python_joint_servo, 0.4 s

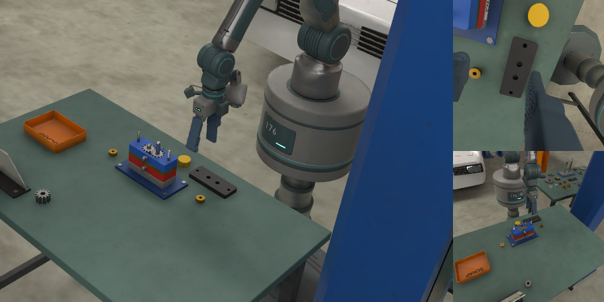R joints -3 28 122 0 34 -98, 464 24 140, -7 -1 -100, -98 -20 7, 68. Torso joints 244. Base. Camera 1520 1193 1170, -57 -60 -56, -77 63 12
arm.servo_j([-0.056, 0.485, 2.121, -0.008, 0.601, -1.713])
arm.gripper.move(0.068)
torso.move(0.244)
base.move(0.000, 0.000, 0.000)

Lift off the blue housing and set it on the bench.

arm.servo_j([0.087, 0.540, 1.933, -0.004, 0.691, -1.854])
